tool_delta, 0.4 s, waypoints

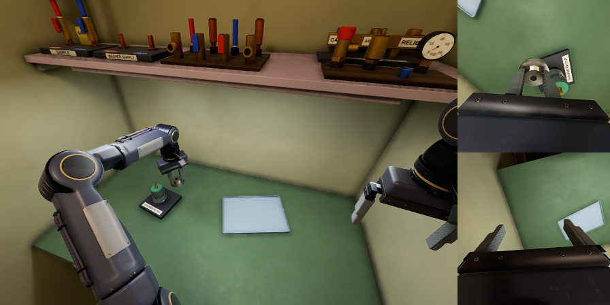R 308 326 195, 0 100 0, -91 0 41, 110. L -220 574 569, 0 100 0, -81 0 -59, 32. Base. Camera 742, 0 60 80, 100 0 0

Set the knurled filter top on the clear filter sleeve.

R500500500500500500500 L442569498499500479494
